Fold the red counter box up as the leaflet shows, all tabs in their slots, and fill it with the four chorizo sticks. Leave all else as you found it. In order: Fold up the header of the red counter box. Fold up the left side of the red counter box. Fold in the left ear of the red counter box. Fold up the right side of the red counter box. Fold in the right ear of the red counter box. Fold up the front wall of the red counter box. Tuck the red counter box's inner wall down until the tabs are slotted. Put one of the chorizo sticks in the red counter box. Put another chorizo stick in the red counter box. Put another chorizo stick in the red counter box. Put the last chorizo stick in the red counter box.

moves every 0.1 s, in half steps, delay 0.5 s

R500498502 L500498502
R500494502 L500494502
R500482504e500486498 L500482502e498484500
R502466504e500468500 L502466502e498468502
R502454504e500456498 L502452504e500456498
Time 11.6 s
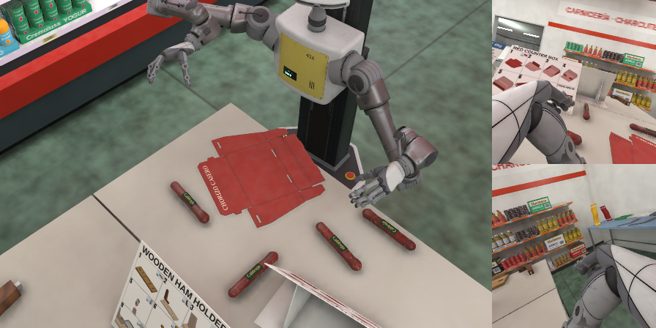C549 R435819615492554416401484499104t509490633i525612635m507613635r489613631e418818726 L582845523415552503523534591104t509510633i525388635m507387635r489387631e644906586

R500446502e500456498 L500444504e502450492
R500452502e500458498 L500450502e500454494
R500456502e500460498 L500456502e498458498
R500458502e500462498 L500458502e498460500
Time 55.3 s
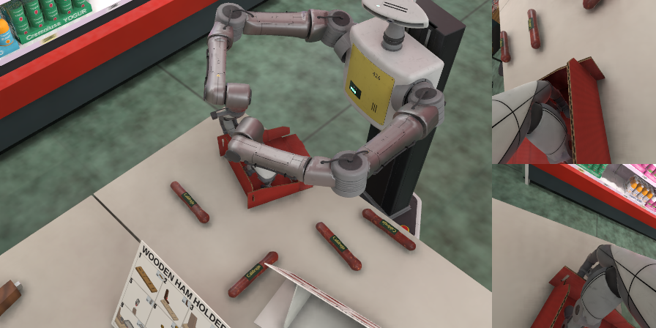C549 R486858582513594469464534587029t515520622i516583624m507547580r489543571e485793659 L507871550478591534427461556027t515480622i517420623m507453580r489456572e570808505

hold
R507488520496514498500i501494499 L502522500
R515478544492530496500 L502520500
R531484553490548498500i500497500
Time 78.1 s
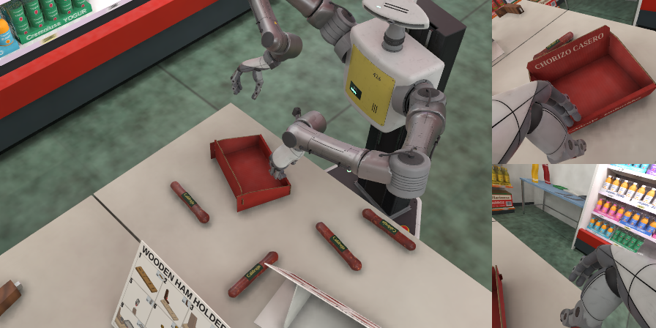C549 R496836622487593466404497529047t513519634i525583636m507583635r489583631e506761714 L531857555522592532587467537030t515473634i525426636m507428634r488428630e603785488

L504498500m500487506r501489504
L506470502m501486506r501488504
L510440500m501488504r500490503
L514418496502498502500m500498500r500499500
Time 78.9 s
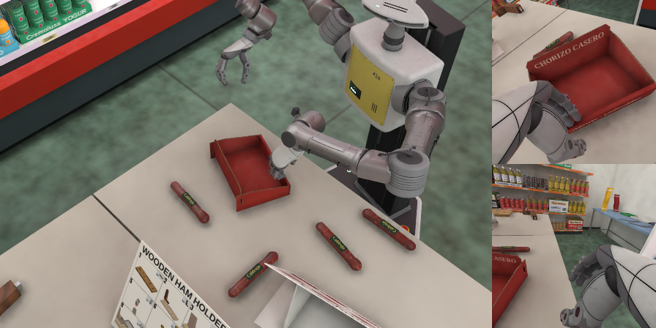C549 R488835633501588453402491481047t513519634i525583636m507583635r489583631e527778747 L531854555522592532586466538034t515473634i525426636m507420638r489421632e604782488

Lr500501500e482582490
Le480586495
Le478584501
Le474586505
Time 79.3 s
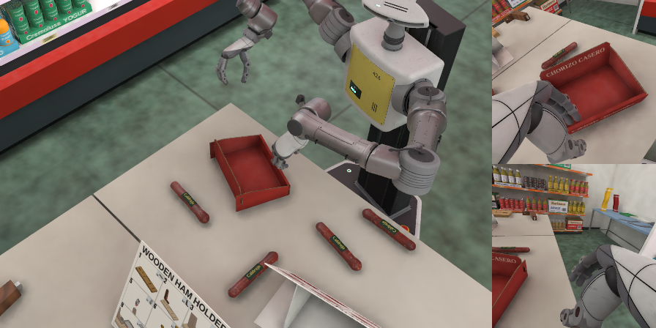C549 R489835634501588452402491481047t513519634i525583636m507583635r489583631e527778747 L533843554521592533586467538033t515473634i525426636m507423636r489423632e607783486

Le470590513
Re496492496 Le470590519
L520496489500498504500t499503500i500497500m500497500r500497500e502564504
L565484460502490516500t499506500i500493500m500493500r500493500e585510468
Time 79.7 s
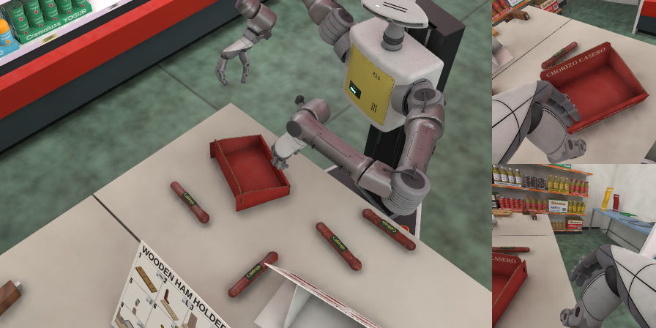C549 R489835634501588453402491481047t513519634i525583636m507583635r489583631e527778747 L532843554521592533586467538031t515473634i525426636m507426635r489425631e603801484

L604476437505484524500t499507500i500492500m500493500r500492500
R508494498500500500500 L620478427507482528500m500495500r500495500e695498455
R504498500 L612490431507482526500e698508479
L589496444505486520500e676504497
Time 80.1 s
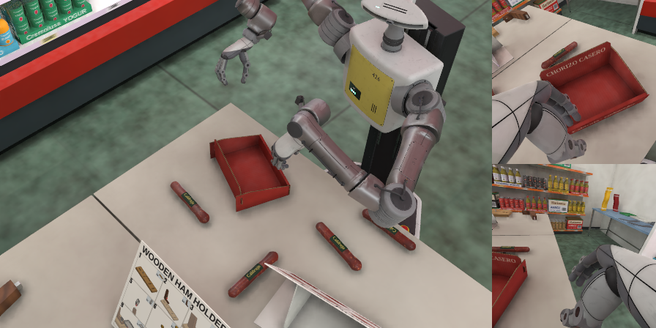C549 R488835634501588453402491481047t513519634i525583636m507583635r489583631e527778747 L533843554520592534586467538031t515473634i525426636m507425635r489425631e599822486

L571500456502490516500
L565502460502490516500
L563506464502492516500e637520534
L561510466500492516500e597574541
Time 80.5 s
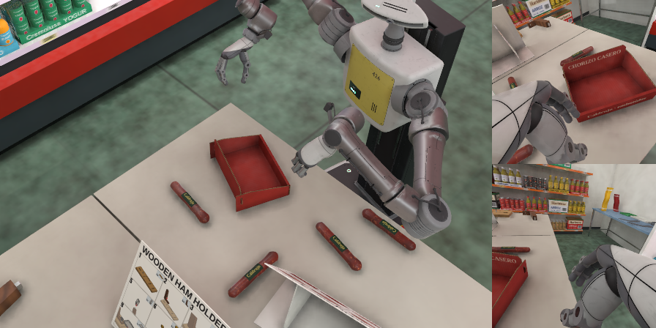C549 R489835633501588452402491481047t513519634i525583636m507583635r489583631e527778747 L550839542502593537586480547045t514480634i525418636m507418635r488417632e628821478

L557514464502492516500e573620550
L557516462502492516500e568630562
L573524456501490522500e587644598
L597536443501486528500
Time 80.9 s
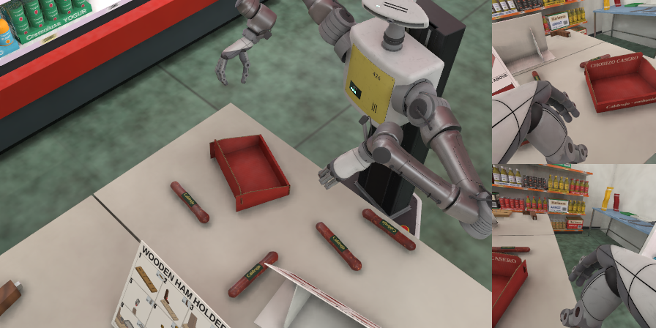C549 R488835633501588452402491481047t513519634i525583636m507583635r489583631e527778747 L566839531484591539583491555047t513480634i525417636m507418635r488417632e665820480

L610546435501486530500e613636683
L610552435499488526500e587606686
L589552446498492516500
L559546460500496506500
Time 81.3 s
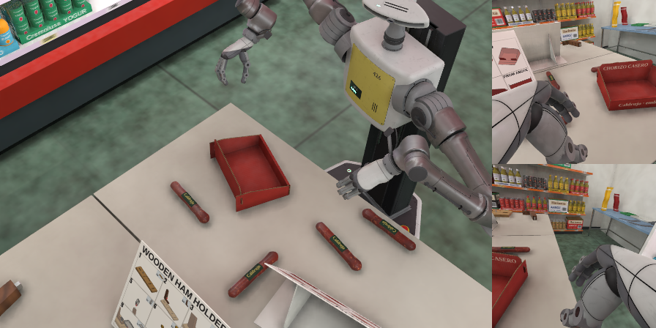C549 R488835633501588452402491481047t513519634i525583636m507583635r489583631e527778747 L580842522468587538580503560047t513480634i525417636m507418635r488417632e690850498

L531532479500500502500
L512514494
hold
hold
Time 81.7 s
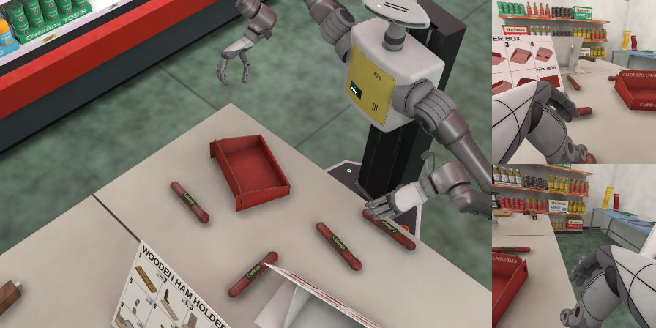C549 R489835634501588452402491481047t513519634i525583636m507583635r489583631e527778747 L600850509448578534572518567047t513480634i525417636m507418635r488417632e707871529

hold
hold
R489504466500496500500 L500520496
R476508429500492502500 L500542492
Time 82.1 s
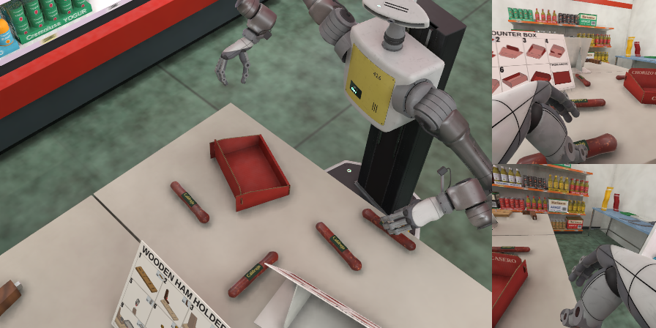C549 R489835633501588453402491481047t513519634i525583636m507583635r489583631e526778747 L609857504445577533570521568047t513480634i525417636m507418635r488417632e710877542

R467510399500488502500 L498552490
R463506385498486504500 L500546496
R461502381498484504500 L502530502
R463502383498484504500e435480384 L504516502t500498500i500503500m500502500r500502500
R463504383496484504500e445488385 L502506502t501495500i500506499m500505500r500505500
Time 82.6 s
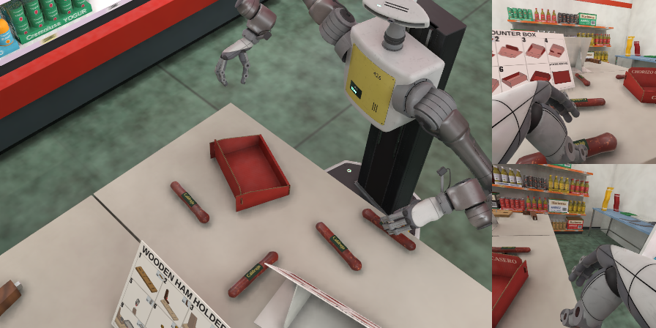C549 R487835629502588453403491479048t513519634i525583636m507583635r489583631e519774739 L609860503445577533570521568047t513480634i525417636m507418635r488417632e709879544

R461506381496484504500e451498387 Lr500505500
R459512381496484504500 Lt501496500i500506500m500505500r500505500
R459516383496484504500 Lt501497500m500505500r500505500
R461522385496482506500 Lt500501500i500504500m500505500r500505500
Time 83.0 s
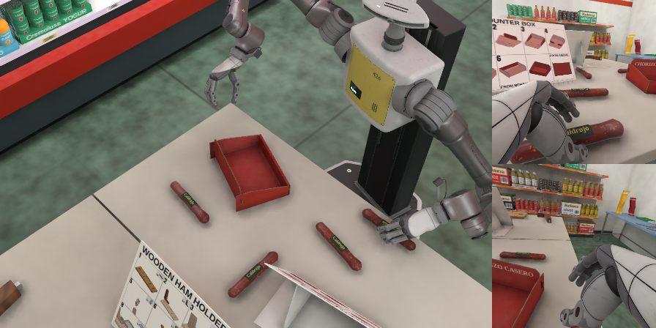C549 R479837607506588453405490470048t513519634i525583636m507583635r489583631e506770721 L608868502445577533571521568047t513480634i525417636m507418635r488417632e708882549

R461528387496482506500 Li500505500m500505500r500505500
R461530387496482504500 Li500505500m500505500r500505500
R459530387494484504500 Lt500501500i500505500m500505500r500505500
R459536387494486504500 Lt500501500i500505500m499500500r500506500
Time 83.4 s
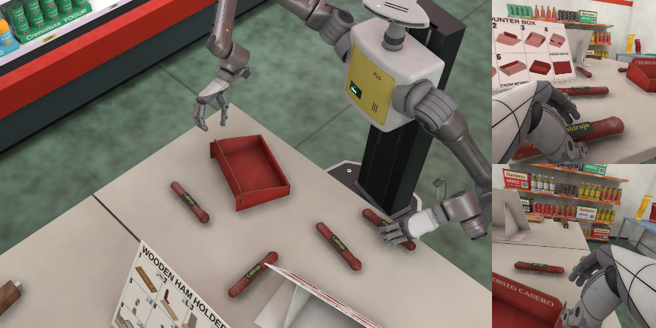C549 R470840577511588453411488457048t513519634i525583636m507583635r489583631e493770690 L608869502445577533570521568036t514476634i525424635m507423635r489423632e708883550

R461542395496490504500 L500494502i500505500m500498500r500506500
R468540417496496502500 L500482502i500505500m500498500r500506500
R479532445 L502466504i500506500r500500499
R489516474 L502444504i500505500r500499499
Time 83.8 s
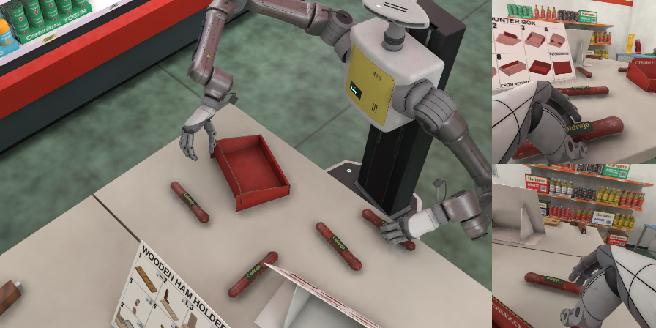C549 R462846551515588455418486444048t513519634i525583636m507583635r489583631e487781667 L608869502445577533570521568031t514477634i525430635m507429635r489430632e708883550

L502434504i500506500
R500498502 L500454504i500506500
R500498502498500502500 L500484502500500500500t501493500i499503499m500502500
Lt502481496i498507496m500506498r500501500
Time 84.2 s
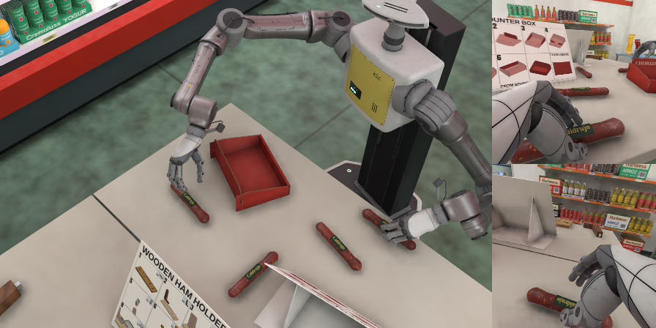C549 R454855531518588455422485439047t513519634i525583636m507583635r489583631e486799650 L608867502445577533571521568031t514479634i525436636m507428635r488436632e709881547

Lt501496500i500501500m500503500r500502500
Lt500498501m500505500r500504500
Lt500501502r500504500
R500496504 L500498504t500497501m500505500r500504500
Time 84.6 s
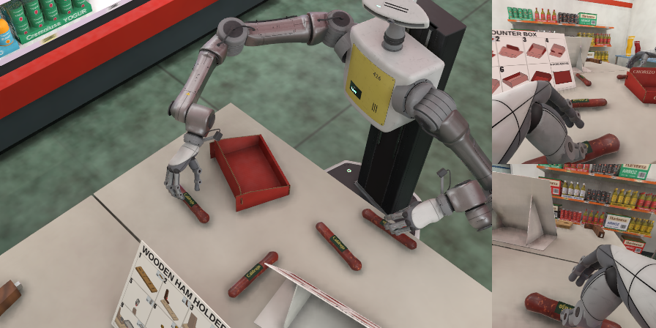C549 R454857528517587454422483440048t513519634i525583636m507583635r489583631e486800649 L608857502445577533570521568027t514478634i525442636m507428635r488434631e710876541

R500496506 Lt501494500m500505500r500504500
Lt501494500m500505500r500504500
Lt501494500m500505500r500505500
Lt501495500m500505500
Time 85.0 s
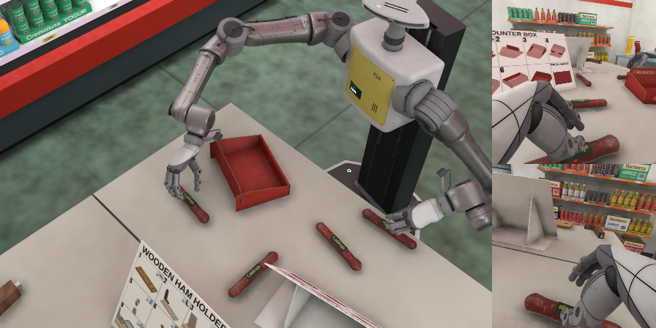C549 R454857528516587454422483439047t513519634i525583636m507583635r489583631e486800649 L608857502445577533571521568014t515469633i525445635m507433635r488436631e710876540

Lt501495500m500505500
R502498502500500498500 L500498504500498496500t500502500i500492500m500494500r500492500
R500500502502500496500 L500498504498496490500t499507500i500486501m500489500r500492499
R500502502504500496500 L500500506496494484500t498510500i500487500m500487500r500487500
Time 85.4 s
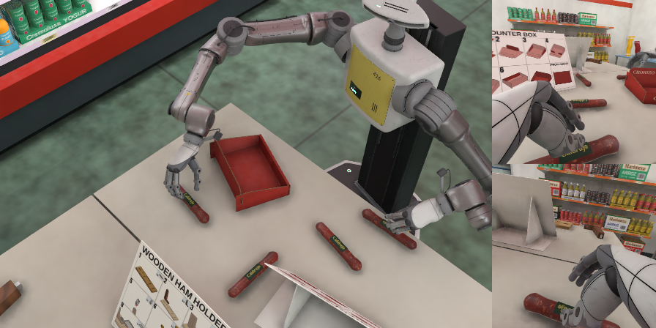C549 R453857529516587454422482440047t513519634i525583636m507583635r489583631e486800650 L608857502445577533571521568006t516464634i525445636m506439635r489441631e710876541

R500504502504500494500 L500502508495494478500t498511500i500488500m500488500r500490500
R500504504504500494500 L500502506495494478500t498511500i500489499m500489500r500489501
R500502504504500496500 L500500504496496482500t498511500i500488500m500489500r500488500
R500500502 L500498504498496488500t499509500i500491500m500491500r500488500
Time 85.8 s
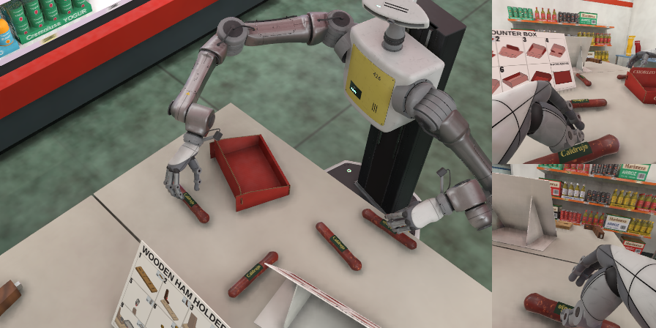C549 R453857528517587454422483440047t513519634i525583636m507583635r489583631e486800650 L608857502446577533570520568000t517459634i525444636m507443635r488443631e710876540

hold
R502508502 L500508504i500498500
R502526504 L500528504
R502540504 L500540502
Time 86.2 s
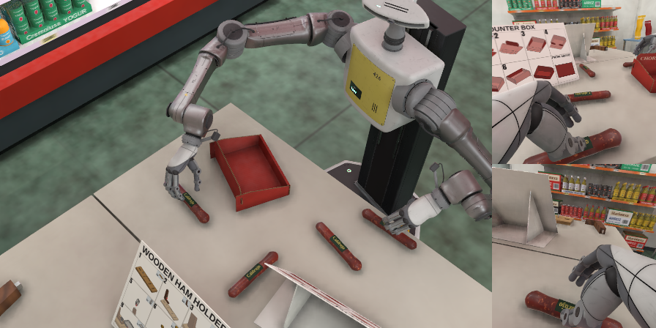C549 R453858529521588457422489439047t513519634i525583636m507583635r489583631e487802648 L609858503458586528569511571032t515473634i525425635m507425635r488427631e714866532

R502544502 L502544502
R500536502 L502536502
R500522504 L500522502
R500512504 L500510504
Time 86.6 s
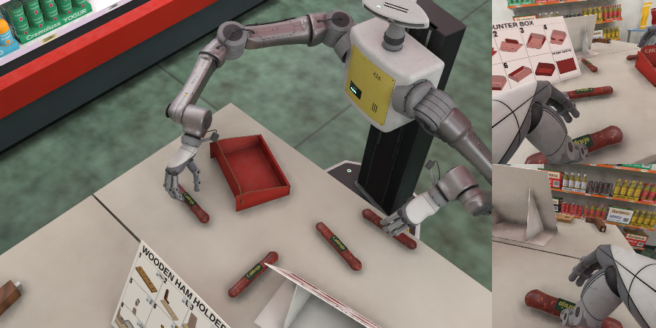C549 R453859528521588458422490439048t513519634i525583636m507583635r489583631e487803648 L609859503461588527569509572046t513480634i525418636m507418635r488417631e714865531

hold
R502498502
Rt500502500i500498500m500498500r500498500 Lt501497500i500502500m500502500r500501500
Rt501506500i500494500m500495500r500495500 Lt501494500i500506500m500505500r500505500
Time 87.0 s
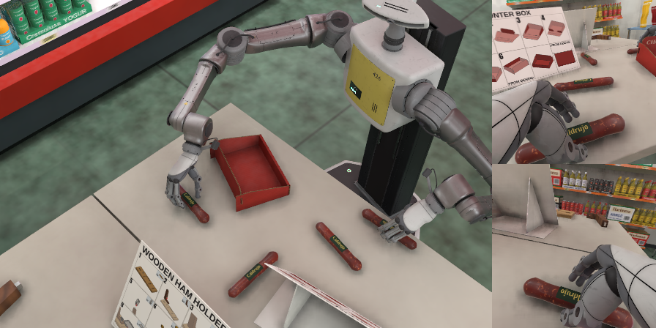C549 R453868528521588457422490439047t513519634i525583636m507583635r489583631e487809647 L609869503461588527569509572047t513480634i525418636m507418635r488417631e714870538

Rm500495500r500495500 Lt501494500
Ri500494500m500495500r500495500 Lt501495500i500506500m500505500r500505500
Rt501503500i500494500m500495500r500495500 Lt501496500i500506500m500505500r500505500
Rt500503500i500494500m500495500r500495500 Lt501496500i500506500m500505500
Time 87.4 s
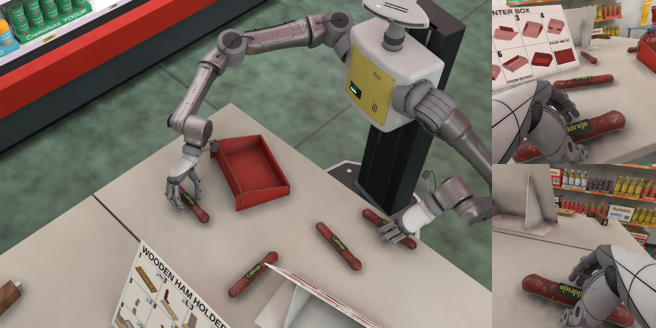C549 R453870529521588457422489439047t513519634i525583636m507583635r489583631e487810647 L608870503461588527569509572046t513480634i525418636m507418635r488417631e714871539

Rt501503500i500494500m500495500r500495500 Lt500501500i500506500m500505500r500504500
Rt501504500i500497500m500495500r500495500 Li500501500m500505500r500504500
Rt500499500i500499500m500495500r500495500 Lt501494499i499504499m500501500r500506500
Rt500504499i500495499m500499499r500494500 L502498502t502480495i499508497m500502498r500507500
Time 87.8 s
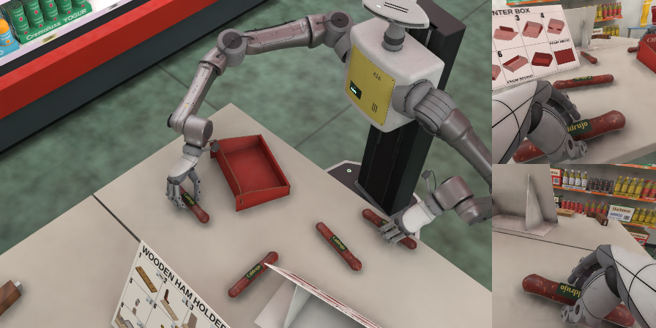C549 R453870529521588457422489439036t514524634i525576636m507578635r489578631e487810647 L609870503461588527569509572035t514475634i525424636m507423635r488422631e714871539

R502494502t501516496i499489497m500497498r500498499 L502494502t503471491i498514495m500504497r500505500
R502482502t503527492i498485495m500495497r500497499 L500482502t503469490i498515495m500507497r500505499
R502466504t503530490i498485494m500493497r500496499 L500466502t503471490i498516495r500506498
R500444504t503529491i498484495m500492498r500496499 L500446504t503472491r500507498
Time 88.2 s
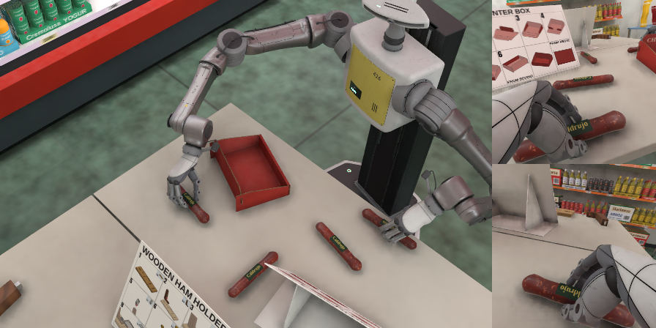C549 R453870529521588457422489439029t515526634i525571636m507572636r489571631e487810647 L608870503460588527569509572030t514475635i525429636m507429636r488428631e714871539

R500430504t503528491e502464502 L502432504t503472491e491468448
R502450504t503528491i498484495r500495498e502472500 L502452504t502472491
R502482504t503528491m499492497 L500482502t502472490r501506498
Rt503528491 Lt502472490
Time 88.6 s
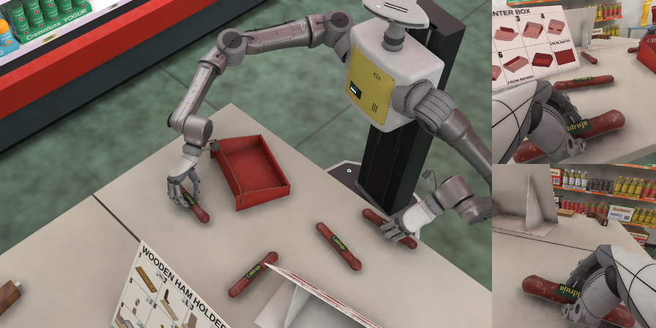C549 R453868528521588458422489439027t515527634i525569636m507571635r489570631e487809647 L609868503461588527569509572026t515471634i525430635m507428635r488429632e714870538

R500498502t503528491r500496499 Lt502472490
Rt503528491 Lt502472491
Rt503528491 Lt502472491
Rt502528491 L484492512500502500500t502472491
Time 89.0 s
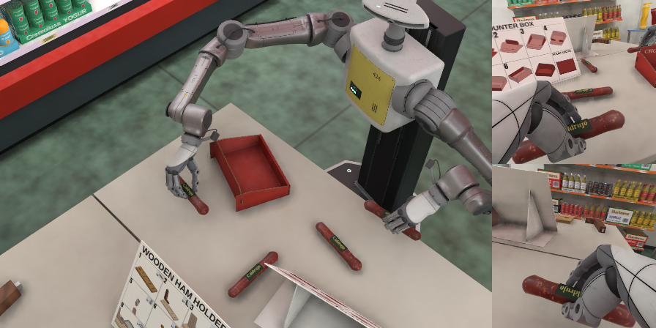C549 R454857529521588458422489439026t515528634i525569636m507570635r489569631e487801648 L609857503461588527569509572026t515471634i525430635m507429635r488430632e714865530

Rt502528491 L453484531500506498500t502472490
Rt502528491 L423472548500510498500t502472490
Rt502528491 L404458561502512498500t502472490
Rt502528491 L396450565502512498500t502472491
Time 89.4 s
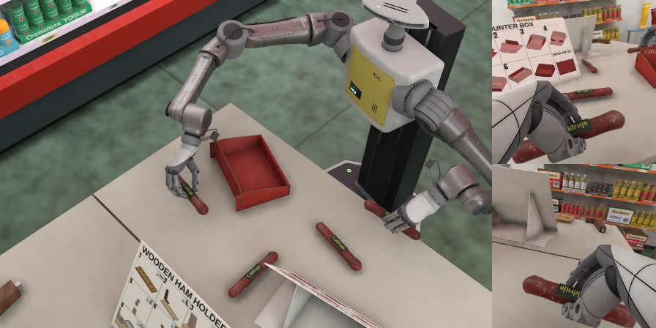C549 R453857528521588457422489439026t515528634i525569636m506570635r488569632e487802648 L608857503461588527569509572026t515471634i525430635m507428635r489430632e714865530

Rt502528491 L396446567502514498500t502472491
Rt502528491 L402448565502514500500t502472491i499515495
Rt502528491 L412454558502512500500t502472491
Rt502528491 L419460554502510500500t502472491
